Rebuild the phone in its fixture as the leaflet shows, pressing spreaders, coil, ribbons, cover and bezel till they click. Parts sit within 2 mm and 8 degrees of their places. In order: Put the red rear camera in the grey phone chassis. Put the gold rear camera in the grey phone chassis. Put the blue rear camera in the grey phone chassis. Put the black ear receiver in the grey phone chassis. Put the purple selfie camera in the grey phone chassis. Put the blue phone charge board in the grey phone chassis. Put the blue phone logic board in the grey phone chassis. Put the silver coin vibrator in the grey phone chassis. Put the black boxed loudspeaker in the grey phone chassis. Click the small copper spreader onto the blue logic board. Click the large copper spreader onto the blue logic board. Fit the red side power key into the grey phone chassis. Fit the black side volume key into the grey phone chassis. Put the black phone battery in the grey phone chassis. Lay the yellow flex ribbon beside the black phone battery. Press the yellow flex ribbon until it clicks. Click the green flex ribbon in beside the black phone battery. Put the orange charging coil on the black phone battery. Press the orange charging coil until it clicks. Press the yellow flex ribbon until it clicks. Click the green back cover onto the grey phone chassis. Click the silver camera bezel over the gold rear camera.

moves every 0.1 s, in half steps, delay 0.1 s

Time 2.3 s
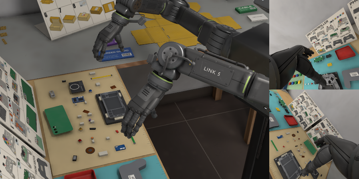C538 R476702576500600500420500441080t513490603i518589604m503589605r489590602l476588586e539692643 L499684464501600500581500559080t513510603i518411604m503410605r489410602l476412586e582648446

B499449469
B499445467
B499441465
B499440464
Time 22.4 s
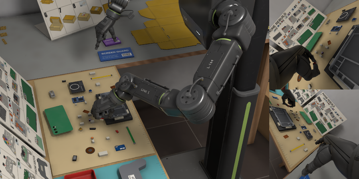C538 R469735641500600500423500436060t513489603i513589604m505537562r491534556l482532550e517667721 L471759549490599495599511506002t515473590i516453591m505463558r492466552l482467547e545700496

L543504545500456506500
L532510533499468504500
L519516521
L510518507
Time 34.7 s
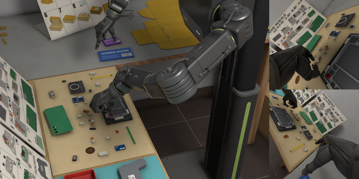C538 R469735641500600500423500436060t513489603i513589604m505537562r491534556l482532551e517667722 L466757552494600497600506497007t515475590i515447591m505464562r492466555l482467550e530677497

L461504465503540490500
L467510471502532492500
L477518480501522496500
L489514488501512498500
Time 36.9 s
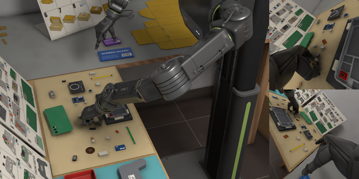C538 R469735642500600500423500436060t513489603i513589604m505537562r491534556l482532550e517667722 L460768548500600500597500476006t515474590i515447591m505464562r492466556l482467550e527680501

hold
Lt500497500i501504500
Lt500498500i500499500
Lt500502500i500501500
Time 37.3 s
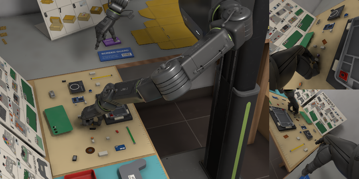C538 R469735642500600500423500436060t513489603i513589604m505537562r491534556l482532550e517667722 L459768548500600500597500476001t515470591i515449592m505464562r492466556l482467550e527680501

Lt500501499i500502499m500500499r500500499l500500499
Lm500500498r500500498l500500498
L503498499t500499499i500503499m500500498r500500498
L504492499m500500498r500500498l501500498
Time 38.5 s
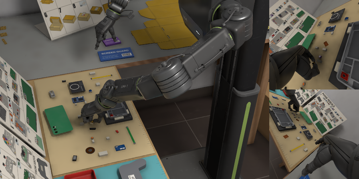C538 R469735641500600500423500436060t513489603i513589604m505537562r491534556l482532550e517667722 L460765548500600500597500476001t514471590i515451591m505464558r492466552l483466547e527678500

L507470504502498501500
L520466510505488506500
L533474516508474509500
L542484521510464514500
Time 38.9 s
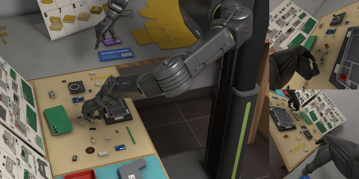C538 R469735642500600500423500436060t513489603i513589604m505537562r491534556l482532550e517667722 L462760550498600502598502482001t514471590i515451591m505464558r492466552l483466547e529677498

L543490522514460517500
L543496524513458519500
L542498526515456519500
L544500528515456519500e523558507
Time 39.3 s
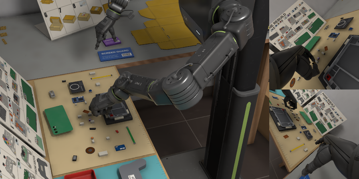C538 R469735641500600500423500436060t513489603i513589604m505537562r491534556l482532550e517667721 L468759554487599507599512505001t514471590i515451591m505464558r492466552l483466547e536686495

L545500531515456519500
L544502528513458519500
L540504527512462516500
L528510517509474511500
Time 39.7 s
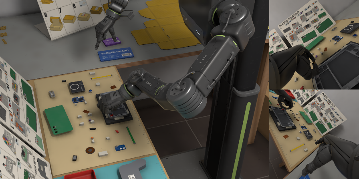C538 R469735642500600500423500436060t513489603i513589604m505537562r491534556l482532550e517667721 L475760559475596510593521530001t514471590i515451591m505464558r492466552l483466547e539696498

L516514509
L508516502
L504514499
L503510499
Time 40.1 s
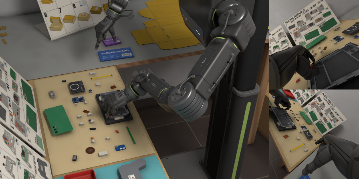C538 R469735642500600500423500436060t513489603i513589604m505537562r491534556l482532550e516667721 L476762560472595511591522536001t514471590i515451591m505464558r492466552l483466547e540699499

hold
hold
hold
L500504500506502502500
L500506500511504504500
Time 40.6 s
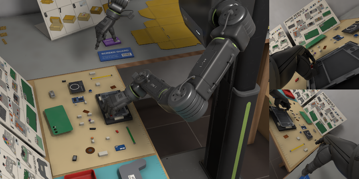C538 R469735642500600500423500436060t513489603i513589604m505537562r491534556l482532550e517667721 L476763560472595511591522536001t514471590i515451591m505464558r492466552l483466547e540700499

L501506498
L503502497508502502500
L505500497
L508500496
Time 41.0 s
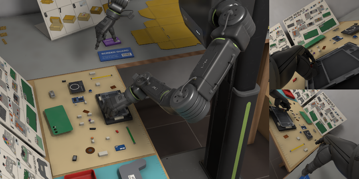C538 R469735641500600500423500436060t513489603i513589604m505537562r491534556l482532550e517667721 L476764560471594516591522536001t514471590i515451591m505464558r492466552l483466547e542700498

hold
Li500501500
Lt500499500
L504498499t500501500i500499500
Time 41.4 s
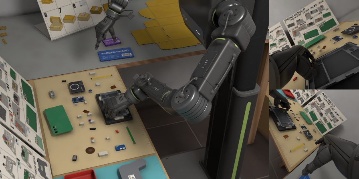C538 R469735642500600500423500436060t513489603i513589604m505537562r491534556l482532550e517667721 L477764560471594517591522536001t515471590i515450592m505464558r492466552l483466547e543700498

L503490499499500497500t500502500e490488499
L503480499497500495500i500499500
L501472498492500487500t500501500i500499500m500500502r500500502l500500501
L499472496486500477500i500499500
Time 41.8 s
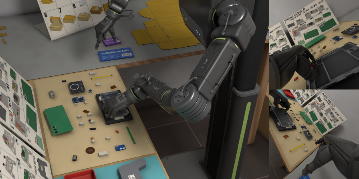C538 R469735641500600500423500436060t513489603i513589604m505537562r491534556l482532550e517667721 L477762560473595516591520535003t514473591i515450592m505464558r492466552l483466547e541698497

L499472496482500469500m500500503r500501502l500500501
L500476494479500466500r500500502l500500501
L502478494481500467500l500500501e457462516
L501480496482500469500m500500501l500500501e457460518
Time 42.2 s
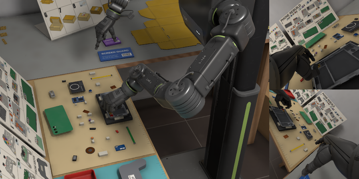C538 R469735642500600500423500436060t513489603i513589604m505537562r491534556l482532550e517667721 L477758559489599506594509534004t514473591i515449592m505464562r492466554l482466548e535692499

L503484497488500479500e466466515
L503490499l500501501
hold
hold
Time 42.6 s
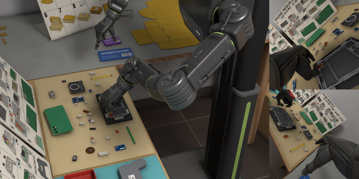C538 R469735642500600500423500436060t513489603i513589604m505537562r491534556l482532550e517667721 L478756558500600500594500534004t514473591i515449592m505464562r492466555l482467549e531688501

hold
hold
R497506489500492500500t500505501i500491499 L508494488500504500500
R493512477500484500500t500509500i500485492 L518490474500508500500
R487520460500472500500t500511495i500485488 L534480450500514500500
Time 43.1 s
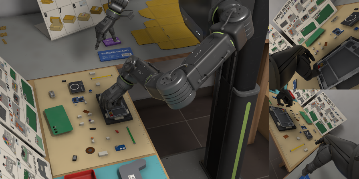C538 R469735641500600500424500435054t513492604i513582604m505537562r491534556l482532550e515668721 L478755557500600499594500533004t514473591i515449592m505464562r492466555l482467550e532687499

R481526448500464500500t500513489i501489489 L547472429500518500500
R477530438500456500500t500511488i501490495 L558466409500522500500e591450417
R477530434499454502500t500511491i501490498 L564462396500526500500e610440415
R477530432499454502500t501511496i501489500 L569462392500528500500e630438419
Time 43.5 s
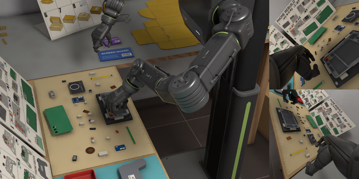C538 R465740633500600500439501420029t513509593i514565592m505537562r491534556l482532550e506672715 L485751546500600499597500523004t514473591i515449592m505464562r492466555l482467550e545680487

R479532433499454502500t501510499 L576460392501528498500e645442430
R477532432500454500500t501511500i500495500 L577460394501528498500e651442445
R477532432499454502500i501496500e434514431 L574458397503528499500
R477534434497454501500t501506500 L570458404502526501500
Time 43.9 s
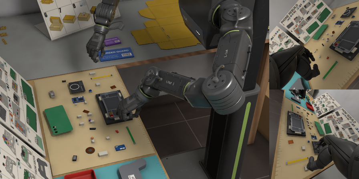C538 R461746621500600500463500407012t514522591i514556592m505537562r491534556l482532550e495675705 L497745528500600499600500507004t514473591i515449592m505464562r492466555l482467550e570671476

R475534433497454501500t500499498i501493497m500500499r500500499l500500499 L565458411500524500500
R474534435500454500500t500496499i500499499m500499500r501500500 L553466431500518500500
R475534433500454500500t500501500m500499500r501500500 L540476452500514500500
R474534435499454502500t501507498i501494498m500500499r500500499l500501499 L523486474
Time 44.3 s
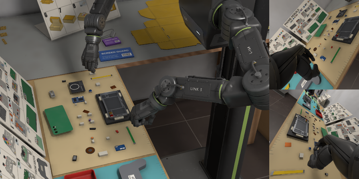C538 R457752610501600500488500401009t514522590i515551590m505536562r492534555l482532550e486679692 L507738514500600500600500494004t514473591i515449592m505464562r492466555l482467550e591666476

R474534437499456502500t500501500i499501501m500501500r499500500l500500501
R481536452499466502500t500501499i500499500l500500501
R489536467497476501500t500499501i499505502m500500501
R497526484t500500501
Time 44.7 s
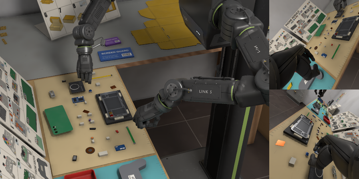C538 R453758601501600500511500401005t514526590i515551591m505537562r491534555l482533550e482685681 L509737512500600500600500491004t514473591i515449592m505464562r492466555l482467550e594666476

L504498501
hold
hold
hold
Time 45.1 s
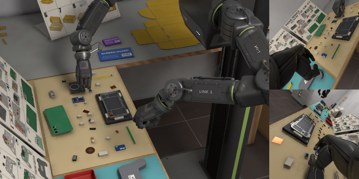C538 R452760599500600499515499401006t514526591i515554592m505537562r491534555l482533550e482687679 L509737511500600500600500491004t514473591i515449592m505464562r492466555l482467550e594666476

hold
hold
R501498504
R500498506 L501500504
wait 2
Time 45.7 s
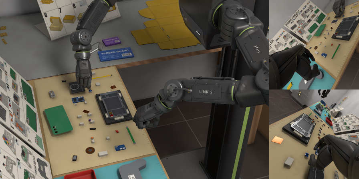C538 R452760600500600499515499401006t514526591i515554592m505537562r491534555l482533550e482687680 L509737512500600500600500491004t514473591i515449592m505464562r492466555l482467550e594666476

hold
L502498501
hold
R502500501
R506508502502496501500
R510518503502490501500
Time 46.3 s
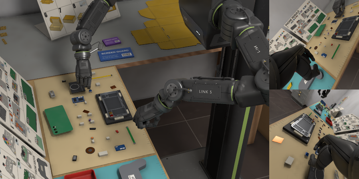C538 R452760600500600499515499401006t514526591i515554592m505537562r491534555l482533550e482687679 L509737512500600500600500491004t514473591i515449592m505464562r492466555l482467550e594666476

R513528504502488501500
R513532504500488500500
R510528503
R506522502
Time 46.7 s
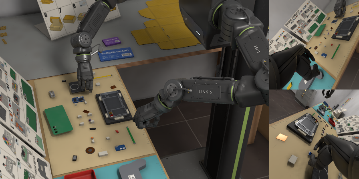C538 R454765600500600500521500402006t514526591i515554592m505537562r491534555l482533550e483690678 L509737512500600500600500491004t514473591i515449592m505464562r492466555l482467550e594666476

R502512501
hold
hold
hold
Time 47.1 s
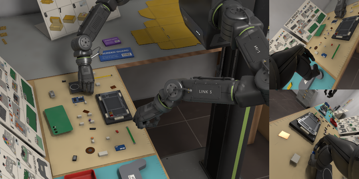C538 R454767600500600500522500402006t514526591i515554592m505537562r491534555l482533550e483691677 L509737512500600500600500491004t514473591i515449592m505464562r492466555l482467550e594666476

Rt500505500i501495500
hold
Ri501495500
Rt500502500i500495500
Rt500499499i500497498m500500499l500500499
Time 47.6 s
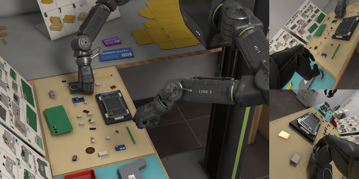C538 R454767600500600500522500402001t514529591i515550593m505537562r491534555l482533550e483691677 L509737512500600500600500491004t514473591i515449592m505464562r492466555l482467550e594666476

Rt500500498m500500498r500500498l501500498
R502496501m500500497
R502490501t501504499i501498500r500500498l500500498
R502482501m500500498r500501498
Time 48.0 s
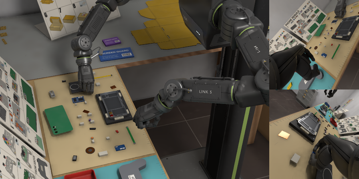C538 R454767600500600500522500402002t514528590i515548591m506537560r491534554l482533548e483691677 L509737512500600500600500491004t514473591i515449592m505464562r492466555l482467550e594666476

R501478503e496484505
R501480503e495484503
hold
Rt500502499i500496498l501501499
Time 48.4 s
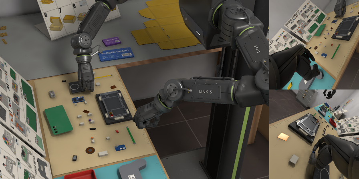C538 R454764600500600500522500402001t515529591i516549593m506537559r491534552l482533547e482688678 L509737512500600500600500491004t514473591i515449592m505464562r492466555l482467550e594666476

hold
R502498501
hold
hold
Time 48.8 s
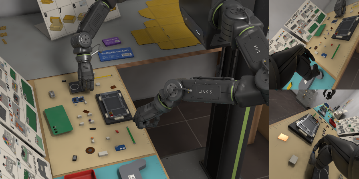C538 R454764600500600500522500402001t515528591i516548593m506537559r491535552l482534547e482688678 L509737512500600500600500491004t514473591i515449592m505464562r492466555l482467550e594666476

hold
R504484499
R506470494499504502500
R513468485499516504500
R520476475499530504500
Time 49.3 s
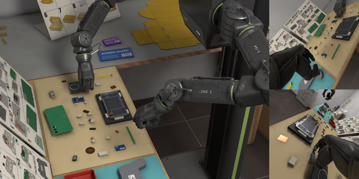C538 R455761599499600500521500402001t515528591i516548593m506537559r491535552l482534547e482686679 L509737512500600500600500491004t514473591i515449592m505464562r492466555l482467550e594666476

R522486469498540506500
R524492463496546505500
R525496462494546505500
R527498460494548505500
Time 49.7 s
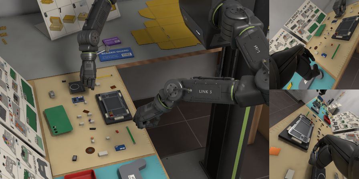C538 R458759594496600500498500400001t515528591i516548592m506537558r491535552l482534547e481683679 L509737512500600500600500491004t514473591i515449592m505464562r492466555l482467550e594666476

R527498460494548506500
R527496460496548507500
R523494459495548509500
R523494459496550507500
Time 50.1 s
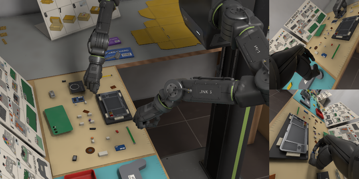C538 R462759587493600499472498404001t515528591i516548592m506537558r491535552l482534547e483689678 L509737512500600500600500491004t514473591i515449592m505464562r492466555l482467550e594666476

R523496461495550509500
R521498460495550509500
R523500461495550509500
R523500461496550507500e514554448
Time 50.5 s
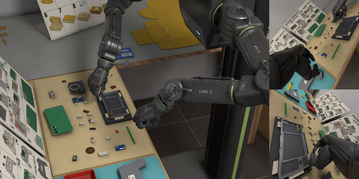C538 R465759580489599500447494415001t515528591i516548592m506537558r491535552l482534547e486699673 L509737512500600500600500491004t514473591i515449592m505464562r492466555l482467550e594666476

R525500462496550507500e514550442
R525500462496550507500e516546436
R525498462498548508500
R526498464498548508500e517536426
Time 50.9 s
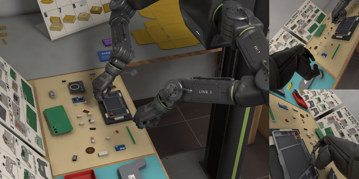C538 R469759574486599501426490434001t515528591i516548592m506537558r491535552l482534547e488707663 L509737512500600500600500491004t514473591i515449592m505464562r492466555l482467550e594666476

R525500468498540506500e495504427
R531498461495530503500e448426404
R518498474497526503500e419352384
R509498484501526504500e429336373
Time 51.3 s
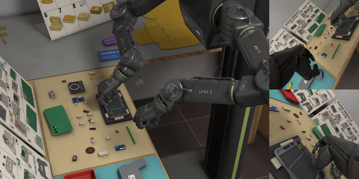C538 R474759567484599501414486452001t515528591i516548592m506537558r491535552l482534547e483700648 L509737512500600500600500491004t514473591i515449592m505464562r492466555l482467550e593666476

R503502490503534505500e462338354
R505502485503538505500e497368350
R504504489501530504500e511412386
R501508496501518503500e514464435
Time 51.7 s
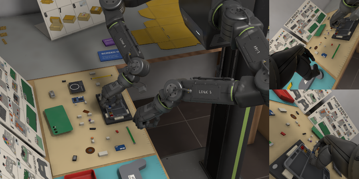C538 R475760563481598504407483468001t515528591i516548592m506537558r491535552l482534547e479678626 L509737511500600500600500491004t514473591i515449592m505464562r492466555l482467550e593666476

R499512502e508492473
R499512504
R501510503
hold
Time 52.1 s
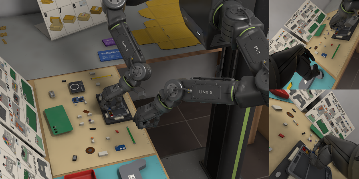C538 R475761563481598505405483473001t515528591i516548592m506537558r491535552l482534547e480677623 L509737512500600500600500491004t514473591i515449592m505464562r492466555l482467550e593666476

hold
hold
hold
hold
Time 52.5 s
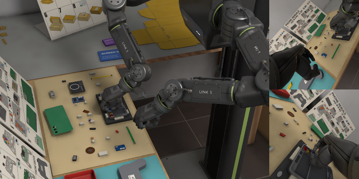C538 R475762563481598506405483473001t515528591i516548592m506537558r491535552l482534547e480677623 L509737511500600500600500491004t514473591i515449592m505464562r492466555l482467550e594666476

R501502504498500499500
R503504505496500499500
R503504505
hold
R504500501
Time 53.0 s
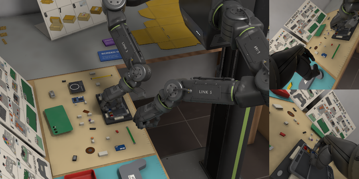C538 R475763563481598504405483473001t515528591i516548592m506537558r491535552l482534547e480678624 L509737511500600500600500491004t514473591i515449592m505464562r492466555l482467550e594666476

R506500500
R507498498
Rt500502499i500498499
Rt500501500i500499500
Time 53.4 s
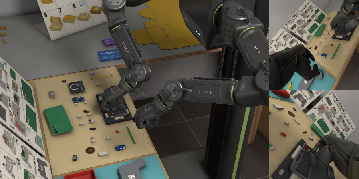C538 R476763563481598504405483473001t515528591i516548592m506537558r491535552l482534547e481678623 L509737511500600500600500491004t514473591i515449592m505464562r492466555l482467550e594666476

Rt500499500i500501500
Rt500498500
R501500503t500497500i500502500
Rt500499500i499504500m500500502r500500501l500500501
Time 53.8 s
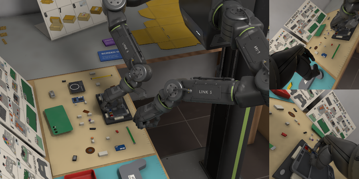C538 R476763563482598504405483473003t514527591i515549592m506537558r491535552l482534547e481678623 L509737511500600500600500491004t514473591i515449592m505464562r492466555l482467550e594666476

Rt500501500m500500503r500500502l500499502
Ri500501499r500499503l500499502
R501496503m500500502
R501488504l500500501
